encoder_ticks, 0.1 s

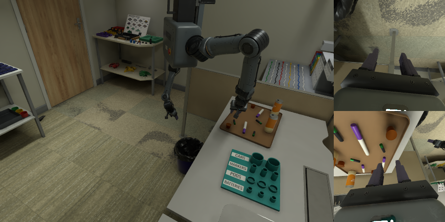R joints -32 120 -33 127 10 10 57, 304 -348 860, 26 52 -82, -89 45 0, 36. L joints 8 19 -125 58 34 -61 131, 71 227 441, 42 28 -87, -56 83 0, 60. Torso joints 404. Base. Camera -437 -1300 1581, 22 80 -56, 97 -24 4
1683,3419,1677,3498,2163,2157,2700,36,2134,2268,628,2703,2437,1349,3536,60,404,0,0,2048

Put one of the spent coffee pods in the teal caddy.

1687,3421,1668,3498,2167,2160,2698,36,2132,2264,628,2700,2436,1349,3537,60,404,10,18,2078
